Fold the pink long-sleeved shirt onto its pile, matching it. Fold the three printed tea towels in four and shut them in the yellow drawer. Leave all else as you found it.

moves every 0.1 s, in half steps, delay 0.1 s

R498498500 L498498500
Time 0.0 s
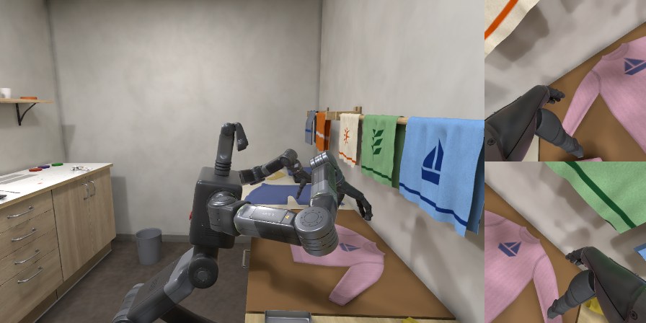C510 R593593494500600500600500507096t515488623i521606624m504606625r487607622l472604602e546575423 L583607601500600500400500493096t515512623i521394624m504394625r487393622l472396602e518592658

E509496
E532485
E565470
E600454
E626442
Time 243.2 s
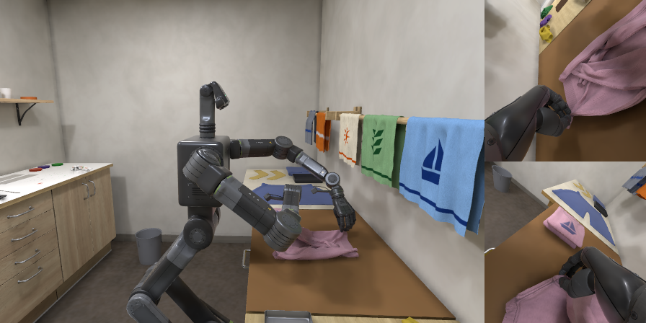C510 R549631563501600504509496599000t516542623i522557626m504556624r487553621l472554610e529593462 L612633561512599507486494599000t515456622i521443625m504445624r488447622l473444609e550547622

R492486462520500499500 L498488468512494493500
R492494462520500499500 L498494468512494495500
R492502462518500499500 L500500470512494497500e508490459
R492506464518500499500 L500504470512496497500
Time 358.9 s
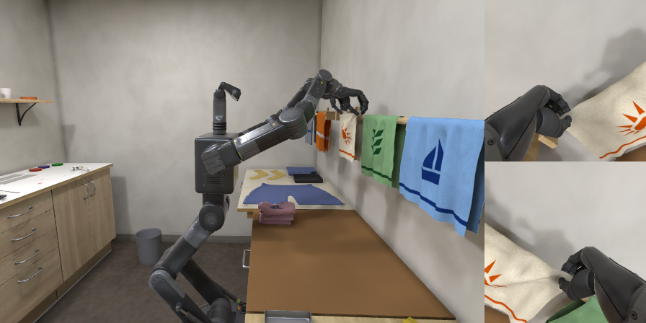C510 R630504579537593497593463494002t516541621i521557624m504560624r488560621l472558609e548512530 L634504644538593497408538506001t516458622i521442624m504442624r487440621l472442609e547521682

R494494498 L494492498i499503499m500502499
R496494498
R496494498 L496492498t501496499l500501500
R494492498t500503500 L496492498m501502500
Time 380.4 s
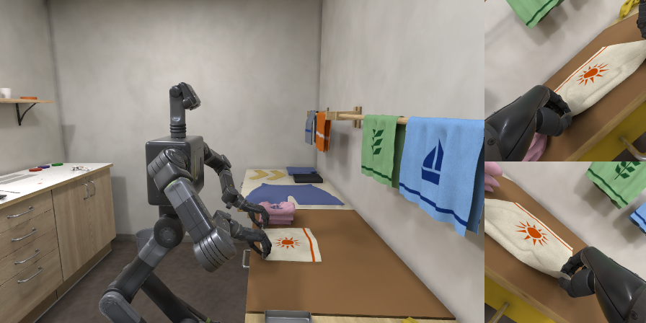C510 R520641521537593501593463502000t516542623i521556625m504557625r488549621l472553609e480596441 L523641588536593490411538525000t516457622i520443625m504444625r487440621l473447609e468579672

hold
Lt500494498i500506498m500503499r500501500l500498500
Lt500502500i500501499m500499499l500494500
Lt499508502i501498500m500497500r500500501l499492500
Lt499508502m500496500l500494500
Lt499507502i500497501
Lt500505500i500497500m500497500r500498500l500497500
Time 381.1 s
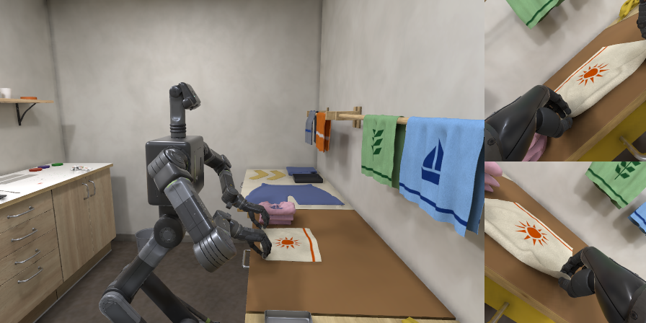C510 R520641521537593501593463502000t516542623i521556625m504557625r488549621l472553609e480596441 L523641588536593490411538525007t515463624i521442625m504441625r487440622l472439609e468579672

Li500497500m500498500r500497500l500497500
Lm500498500l500497500
L502498500t500501500
Lt500503500i500497500m500497500r500497500l500497500
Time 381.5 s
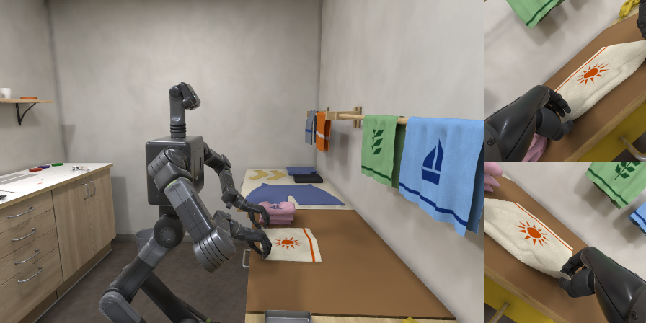C510 R520641521537593501593463502000t516542623i521556625m504557625r488549621l472553609e480596441 L523641588536593490411538525015t515468624i521438625m504438625r487437622l472436609e468579672

hold
L500498498
hold
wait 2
L496486500t500501500i500499500m500498500r500499500l500498500
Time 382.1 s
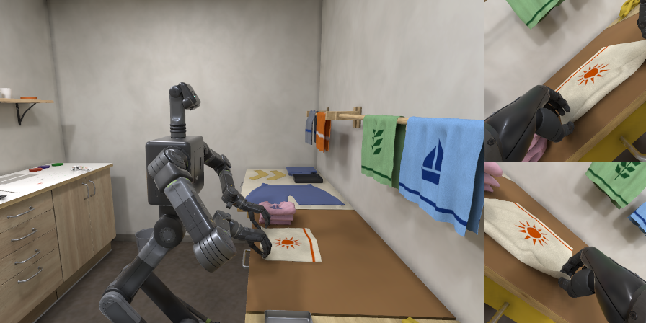C510 R520641521537593501593463502000t516542623i521556625m504557625r488549621l472553609e480596441 L523641588536593490411538525020t515471624i521436625m504436625r487435622l472433609e468578672

L492472500t500503500i500497500m500497500r500497500l500497500
L490458501t500504500i500496500m500497500l500496500
L492454498m500497500r500497500
L498460494502506504500
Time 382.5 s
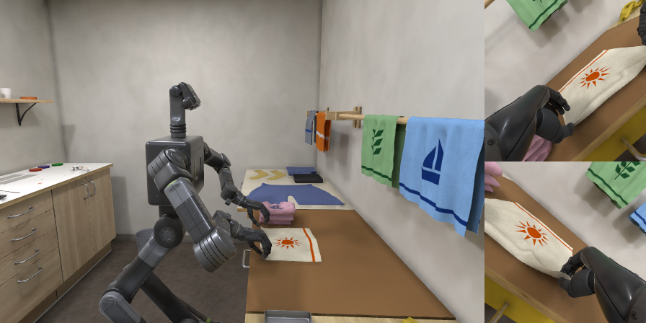C510 R520641521537593501593463502000t516542623i521556625m504557625r488549621l472553609e480596441 L522635588536593490411538525026t515474624i521432625m504433625r487432622l472430609e468576674

L507468488504514506500t500501500i500499500l500499500
L519472475506520508500
L530472462507524510500t500501500i500499500m500499500r500499500l500499500
L539474446505526512500e559492478
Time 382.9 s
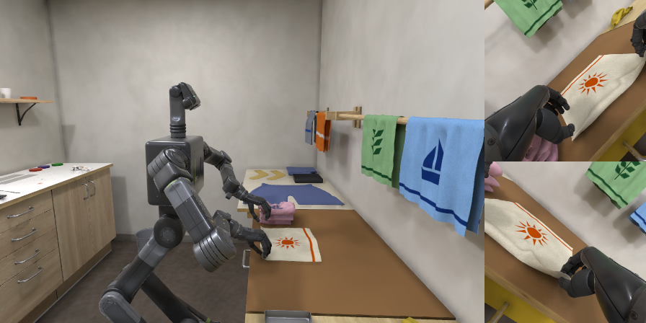C510 R520641521537593501593463502000t516542623i521556625m504557625r488549621l472553609e480596441 L524629585532594489412533534029t515475624i521431625m504431625r487431622l472429609e469573674

L548478435505526512500e574494468
L554480425507526512500
L559482418507526512500t501501500i500499500l500499500
R500500500 L561484414507526512500
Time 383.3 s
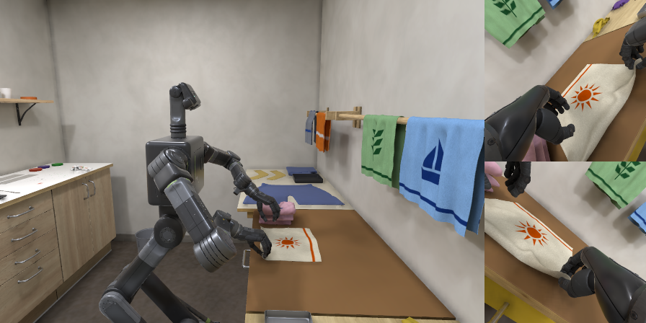C510 R520641521537593501593463502000t516542623i521556625m504557625r488549621l472553609e480596441 L532626573522597489417525550030t514476624i521430625m504430625r487430622l472428609e482572669

L559488414505526510500m500499500r500499500
L559490416507526510500
L555492421507524510500
L552494425507524510500e570470430
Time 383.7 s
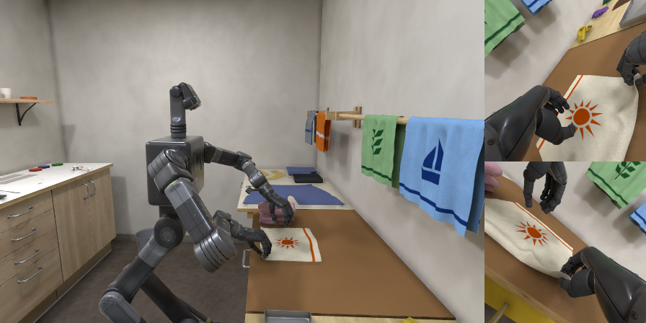C510 R520641521537593501593463502000t516542623i521556625m504557625r488549621l472553609e480596441 L544624557513599490425517564032t515476624i521430625m504429625r487429622l472427609e499571656

L548498429506526508500
L546502433506526506500
L544506435508526504500
L542510435508526504500
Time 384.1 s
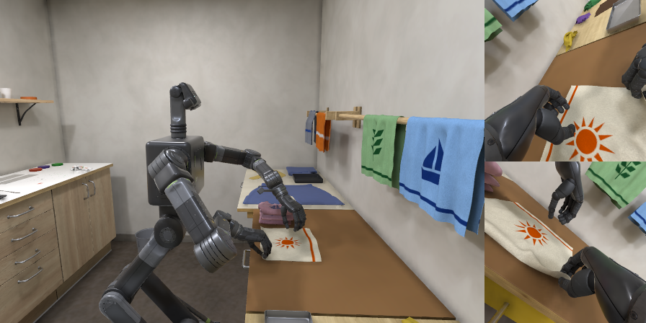C510 R520641521537593501593463502000t516542623i521556625m504557625r488549621l472553609e480596441 L554625542506600494438509578032t515476624i521430625m504429625r487429622l472427609e513565639

L542512435508528506500
L542516435508528506500
L542520433508526504500
L540524437508524504500
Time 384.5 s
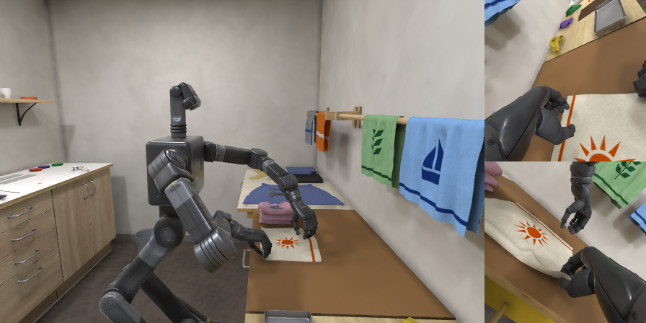C510 R520641521537593501593463502000t516542623i521556625m504557625r488549621l472553609e480596441 L561627532502600498451503587032t515476624i521430625m504429625r487429622l472427609e519563627

L537524442508524504500
L533522450506522504500
L527520456504520502500
L522518467504514502500
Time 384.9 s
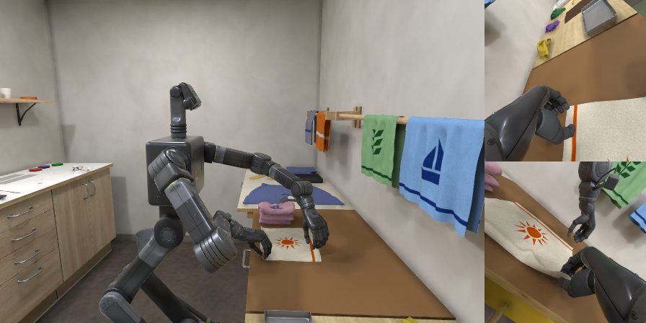C510 R520641521537593501593463502000t516542623i521556625m504557625r488549621l472553609e480596441 L568632521499600503465497594032t515476624i521430625m504429625r487429622l472427609e522566609

L517512475504510500500
L509506485502506500500
hold
hold
